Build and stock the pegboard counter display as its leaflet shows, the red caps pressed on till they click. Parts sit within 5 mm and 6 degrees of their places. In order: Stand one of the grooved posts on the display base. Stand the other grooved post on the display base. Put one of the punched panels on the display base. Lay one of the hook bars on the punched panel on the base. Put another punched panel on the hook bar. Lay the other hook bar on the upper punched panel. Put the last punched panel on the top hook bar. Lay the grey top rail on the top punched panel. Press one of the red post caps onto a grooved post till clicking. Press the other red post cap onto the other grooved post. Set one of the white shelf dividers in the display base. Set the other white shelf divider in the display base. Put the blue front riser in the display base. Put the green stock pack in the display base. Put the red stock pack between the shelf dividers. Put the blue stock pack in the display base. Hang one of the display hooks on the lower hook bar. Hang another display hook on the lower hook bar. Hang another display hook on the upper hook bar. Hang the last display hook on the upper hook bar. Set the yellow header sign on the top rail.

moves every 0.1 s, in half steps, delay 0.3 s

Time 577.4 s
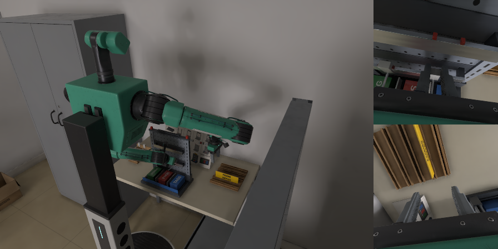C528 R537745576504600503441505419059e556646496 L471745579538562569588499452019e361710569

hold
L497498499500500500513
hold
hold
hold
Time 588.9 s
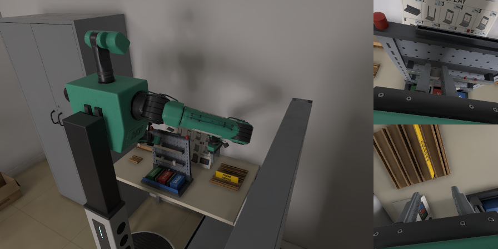C528 R537745576504600503441505419059e556646495 L450711587538562569588500452019e347708582

L498512501
L497510499
L499506503
L501500506498500501500
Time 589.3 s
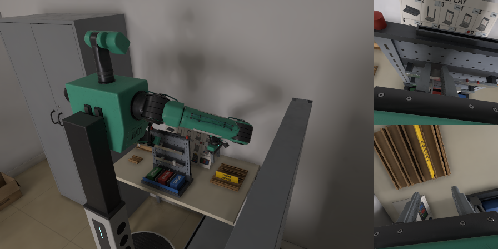C528 R537745577504600503441505419059e556646495 L450713589539560569587499451019e345707583

L501500506492500502500
L502502504486500502500
L502504504482500504500
L499504503484500503500
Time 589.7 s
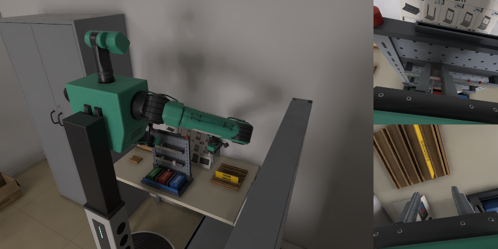C528 R537745576504600503441505419059e556646495 L450715590539561569587499451019e345707583

L498506501487500495500e490496507
L496510502489500487500
L496510500492502484500
L495510498492502484500
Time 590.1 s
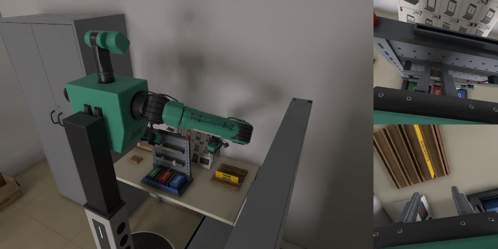C528 R537745576504600503441505419059e556646495 L451716591537570561587496452019e346707582

L494506501
L492502502
L496500500507500510500
L499502498513498523500
